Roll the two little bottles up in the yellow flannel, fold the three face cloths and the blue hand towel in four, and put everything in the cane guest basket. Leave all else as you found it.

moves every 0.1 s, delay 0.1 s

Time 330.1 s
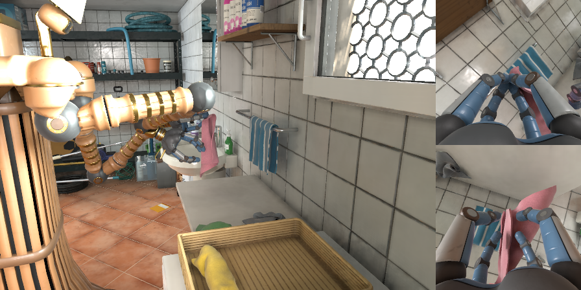C514 R476602598585552510511465593054t500464679i537500679m500537679r463500679e484527521 L484558614595482475474500403001t500512678i508501678m500491676r488497678e339638638

R512507500e496483502
R512507500e498485499
R510505499e499489498
R508504498e498491500
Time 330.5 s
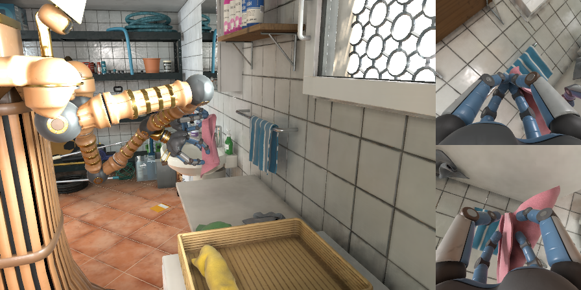C514 R482605599584553510511465593054t500464679i537500679m500537679r463500679e482521522 L484558614595482475474500403001t500512678i508501678m500491676r488497678e339639638

R505502498e498490500
R502501498e499495500
hold
hold
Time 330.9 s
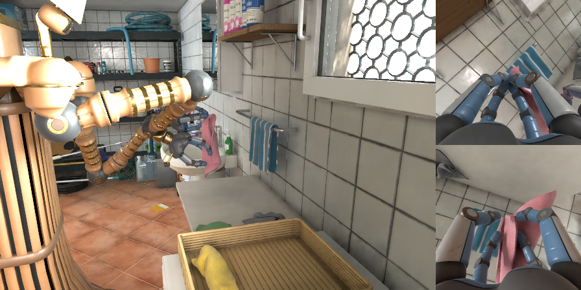C514 R484607599584553510511465593054t500464679i537500679m500537679r463500679e482517522 L484558614595482475474500403001t500512678i508501678m500491676r488497678e339639638

hold
hold
hold
hold
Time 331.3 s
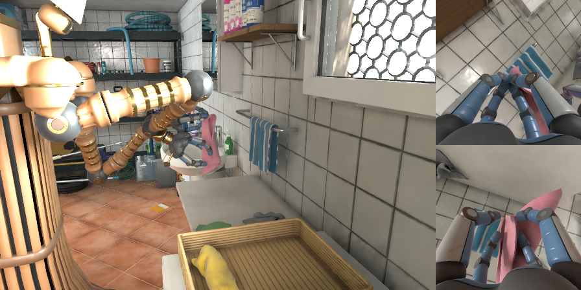C514 R484607599584553510511465593054t500464679i537500679m500537679r463500679e482517522 L484558614595482475474500403001t500512678i508501678m500491676r488497678e339639638

hold
hold
hold
hold
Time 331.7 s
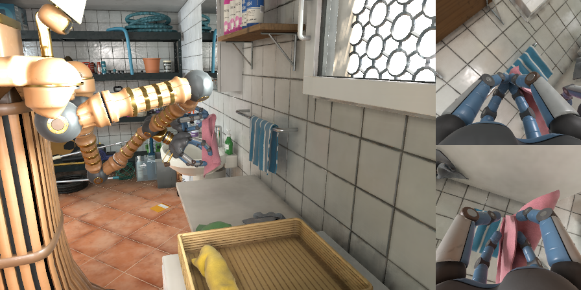C514 R484607599584553510511465593054t500464679i537500679m500537679r463500679e482517522 L484558614595482475474500403001t500512678i508501678m500491676r488497678e339639638

hold
hold
hold
hold
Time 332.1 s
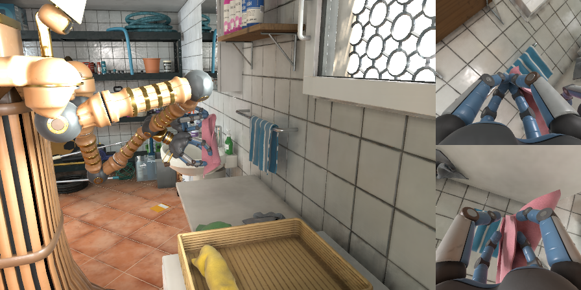C514 R484607599584553510511465593054t500464679i537500679m500537679r463500679e482517522 L484558614595482475474500403001t500512678i508501678m500491676r488497678e339639638

hold
hold
R499499499t500505500i496500500m500495500r505500500
R498499499
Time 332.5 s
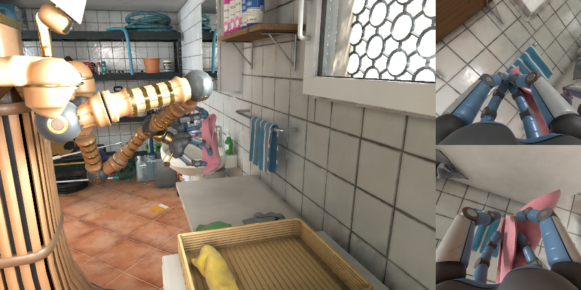C514 R484607599584553510511465593054t500464679i537500679m500537679r463500679e482517522 L484558614595482475474500403001t500512678i508501678m500491676r488497678e339639638

Rt500505500i495500500m500495500r506500500
R498499499t500505500i495500500m500495500r506500500
Rt500505500i495500500m500495500r506500500
Rt500505500i495500500m500495500r506500500
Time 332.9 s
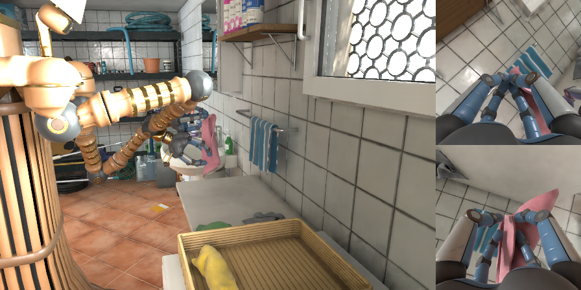C514 R483607599584553510511465593040t500471679i531500679m500531679r470500679e481517522 L484558614595482475474500403001t500512678i508501678m500491676r488497678e339639638

R499499498t500505500i495500500m500495500r506500500
Rt500505500i495500500m500495500r506500500
Rt500505500i495500500m500495500r506500500
Rt500505500i495500500m500494500r506500499
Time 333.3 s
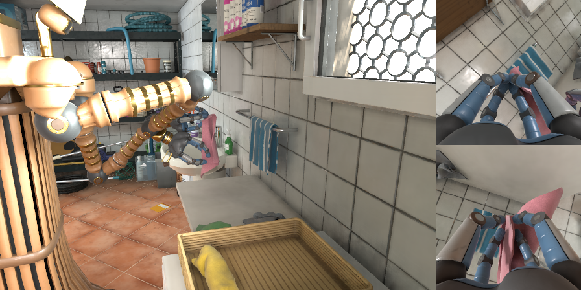C514 R483606599584553510511465593027t500478679i524500679m500524679r478500680e481517522 L484558614595482474474500403001t500512678i508501678m500491676r488497678e339639638

Rt500505500i495500500m500494500r507500499
Rt500505500i495500500m500494500r506500500
Rt500505500i494500500m500494500r505500500
Rt500505500i494500500m500494500r506500500
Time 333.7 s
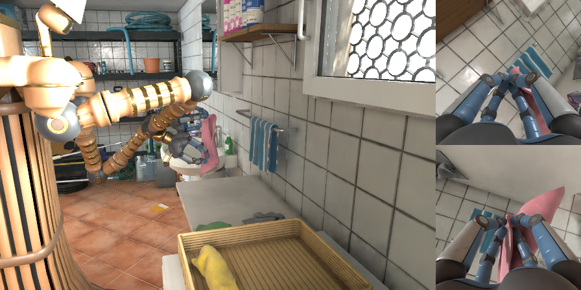C514 R483606599584553510511465593015t500484679i519500679m500518679r484500679e481517522 L484558614595482475474500403001t500512678i508501678m500491676r488497678e339639638

Rt500505499i494500499m500493499r506500499
Rt500506499i493500499m500493499r507501499
Rt500506500i492499499m500492499r508501499
Rt500507499i497499498m499496498r509501500
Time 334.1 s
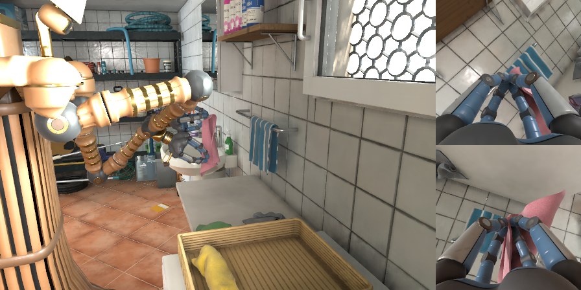C514 R483606599584553510511465593008t500487681i516501681m501514681r487499681e481517522 L484558614595482474474500403001t500512678i508501678m500491676r488497678e339639638

Rt500509498r511501499
Rt500509498i493498496m499493496r508501496
Rt500510494i483497492m499482491r517501489
Rt500517488i472497485m499471484r529501482
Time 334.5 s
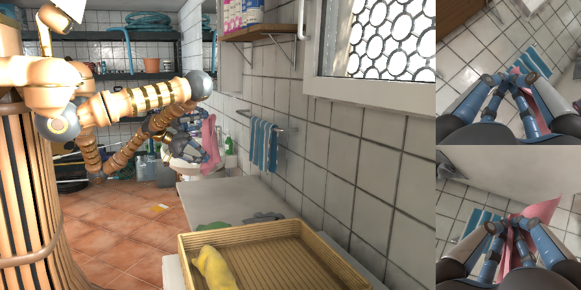C514 R483606599584553510511465593004t500491682i516503681m501514681r488499683e481517522 L484558614595482474474500403001t500512678i508501678m500491676r488497678e339639638

Rt500522485i466497479m499466479r538501478
hold
hold
Rr537501477
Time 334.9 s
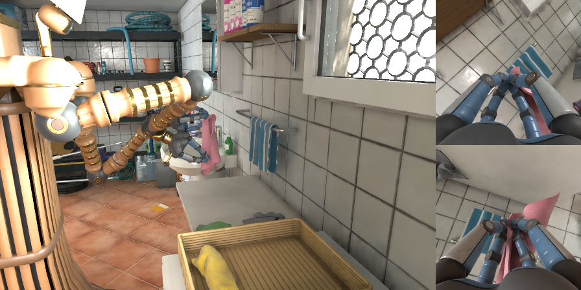C514 R483606599584553510511465593002t500490681i514503680m503511681r490499684e481517522 L484558614595482474474500403001t500512678i508501678m500491676r487497678e339639638

hold
hold
Ri468497479
hold
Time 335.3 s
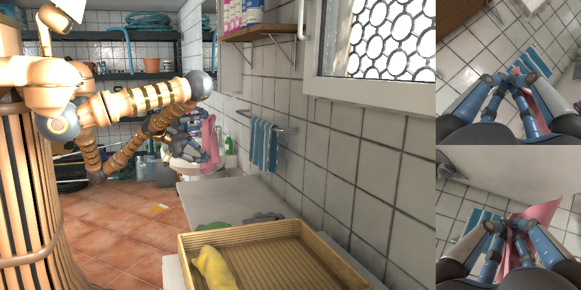C514 R483606599584553510511465593002t500490681i514503681m503511681r490499684e481517522 L484558614595482474474500403001t500512678i508501678m500491676r487497678e339639638

hold
hold
hold
hold
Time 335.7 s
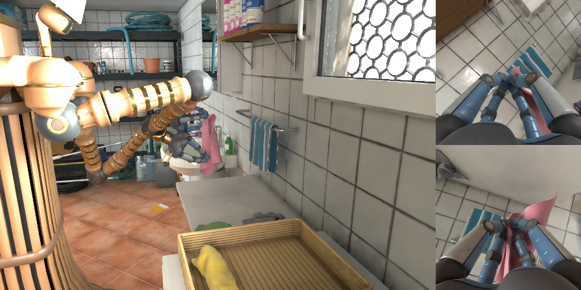C514 R483606599584553510511465593002t500490681i514503681m503511681r490499684e481517522 L484558614595482474474500403001t500512678i508501678m500491676r487497678e339639638

hold
hold
hold
hold
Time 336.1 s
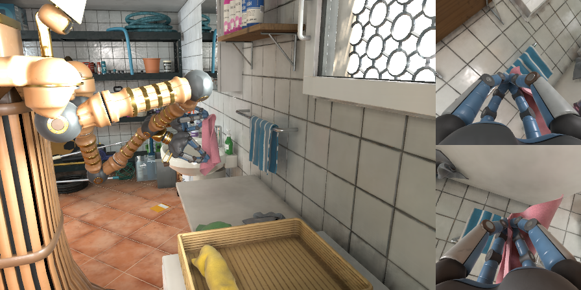C514 R483606599584553510511465593002t500490681i514503681m503511681r490499684e481517522 L484558614595482474474500403001t500512678i508501678m500491676r487497678e339639638

hold
hold
hold
hold
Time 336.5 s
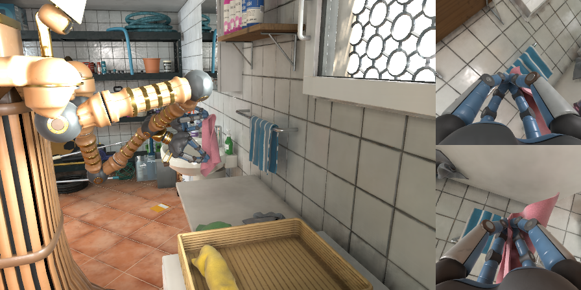C514 R483606599584553510511465593002t500490681i514503681m503511681r490499684e481517522 L484558614595482474474500403001t500512678i508501678m500491676r487497678e339639638

hold
R501498496499499501500 L500499499499499502500
R502497492497497503500 L501499499498498504500
R503495488495495505500 L503500499497498505500
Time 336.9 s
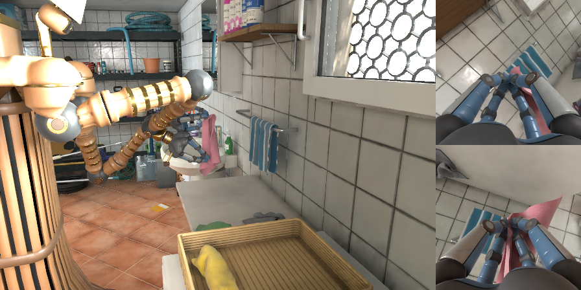C514 R483606598583554510510466594002t500490681i514503681m503511681r490499684e482517521 L485558614596484476475498403001t500512678i508501678m500491676r488497678e340639637

R504493486494493506500 L504501499496497506500
R506491485493492507500e507480470 L504501500495497508500
R506489484492491508500e505476468 L504502500494496509500
R506489484492491508500e506481465 L504503500494496509500
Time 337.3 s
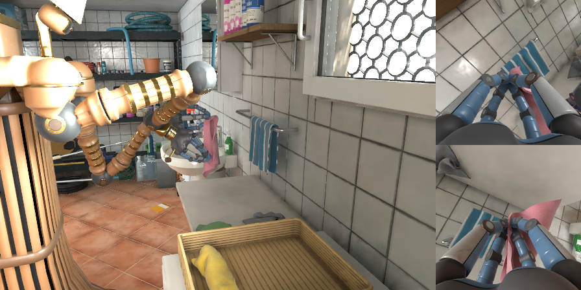C514 R486603592575564514501478598002t500490681i514503681m503511681r490498684e485507507 L487560615598494481480488403001t500512678i508501678m500491676r488497678e348640635

R506489483492491508500e509493462 L504503500494496509500
R507489484492492508500e510501462 L505503501494496509500
R507489484491492509500e507498464 L506504500495496509500
R507488484491491509500e506501464 L505505500495496509500
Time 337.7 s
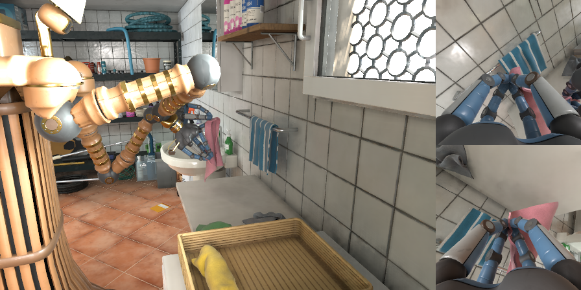C514 R488599585565575514490491599002t500490681i514503681m502511681r490498684e488504491 L490562616599506487488477403001t500512678i508501678m500491676r488497678e355638639

R507487484492491508500e507507463 L504505501494496509500
R507488483492491508500e504503467 L505506501494496509500
R508487484492491508500 L506507501494496510500
R508487486492492508500 L506507501494496509500
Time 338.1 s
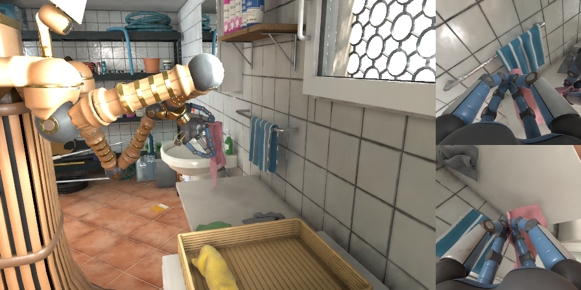C514 R491594579554583512478500598002t500490681i514503681m502511681r490498684e490505480 L492565617598518491497468405001t500512678i508501678m500491676r488497678e361635644

R507487487492492508500e502504478 L505508501495496509500
R506488489492491508500e504513483 L505509501495496509500
R507489490492491508500e503510487 L506509502494496509500
R507490492492491508500 L506510501494497510500
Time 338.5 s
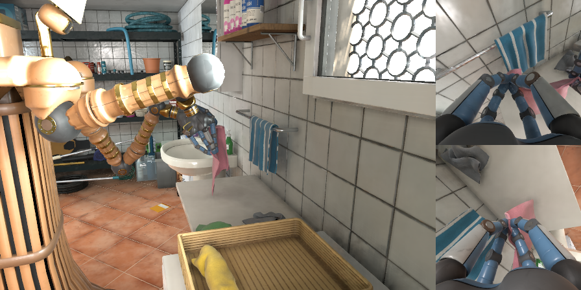C514 R494589574542590508464508593002t500490681i514503680m502512681r490498684e490505470 L495570618595530494507460409001t500512678i508501678m500491676r488497678e368630648

R507490493491492508500m498468478 L506509501494497509500
R506491495491492507500 L506510502494496509500
R507491496492491507500 L506510502495496510500
R507492496492491508500 L506511501495496509500e515488510
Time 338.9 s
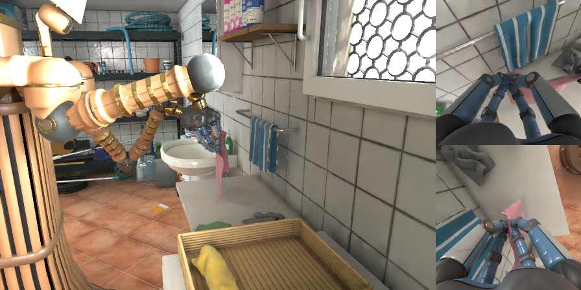C514 R497585571531595500451515586002t500490681i513503680m502512681r490498684e490506468 L498575619590543496518453414001t500512678i508501678m500491676r488497678e375626652

R507492497492492508500 L506511502495496509500
R507493498492493507500 L505510502495497508500
R506495499494494505500 L504508501496498507500
R504497500496495504500 L502507500497498505500
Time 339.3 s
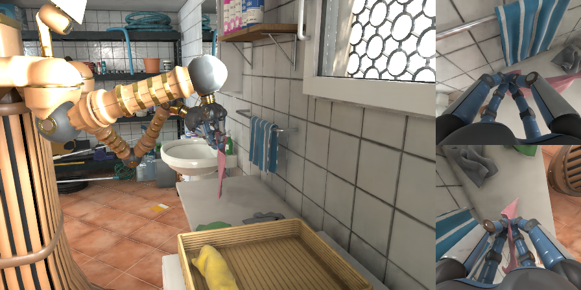C514 R500583570520598492439518577002t500490681i513503680m502512681r490498684e490506471 L500581620584554496529449419001t500512678i508501678m500491676r488497678e381621655

R502497500497497502500 L501504500498498503500
R500498499498499501500
hold
hold
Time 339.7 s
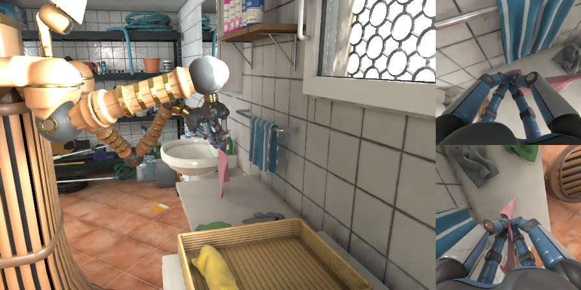C514 R501582570516598489435519574002t500490681i513504680m502512681r490498684e491507474 L501583621582557496532449421001t500512678i508501678m500491676r488497678e383620655

hold
hold
hold
L500499500
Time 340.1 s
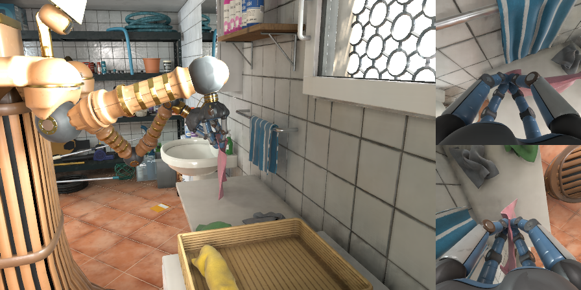C514 R501582570517598489435519574002t500490681i513504680m502512681r490498684e491507474 L501583621582557496532449420001t500512678i508501678m500491676r488497678e383620655

Re500499501
hold
hold
hold
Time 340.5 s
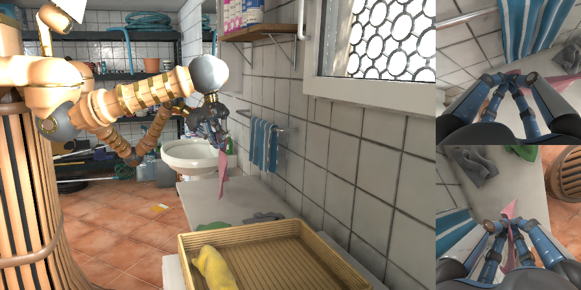C514 R501582570517598489435519574002t500490681i513504680m502512681r490498684e491506474 L501583621582557496532449420001t500512678i508501678m500491676r488497678e383620655

hold
hold
hold
hold
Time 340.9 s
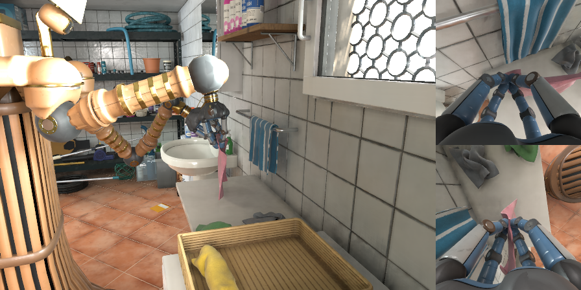C514 R501582570517598489435519574002t500490681i513504680m502512681r490498684e491506474 L501583621582557496532449420001t500512678i508501678m500491676r488497678e383620655

hold
hold
hold
hold
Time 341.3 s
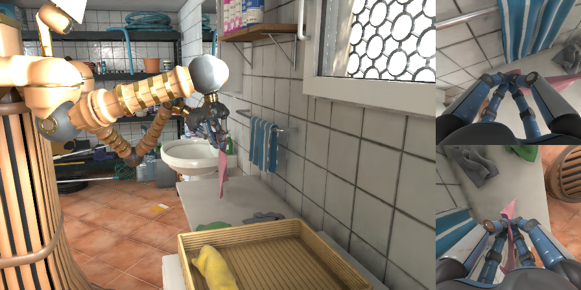C514 R501582570517598489435519574002t500490681i513504680m502512681r490498684e491506474 L501583621582557496532449420001t500512678i508501678m500491676r488497678e383620655

hold
hold
hold
hold
